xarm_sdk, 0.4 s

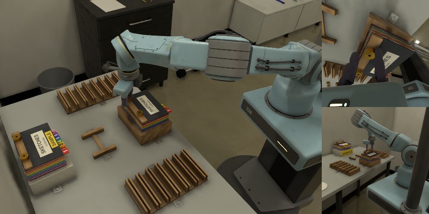R 590 -209 876, 0 0 -100, -66 -75 0, 34. Base. Camera 806 508 1507, -32 -67 -67, -92 39 5
arm.set_servo_cartesian([589.6, -208.7, 875.6, 179.9, 0.1, -41.5])
arm.set_gripper_position(396)
base.move(0.0, 0.0, 0.0)

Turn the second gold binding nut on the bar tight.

arm.set_servo_cartesian([585.2, -207.6, 899.6, 179.8, 0.0, -41.3])
base.move(0.1, 0.0, 0.0)
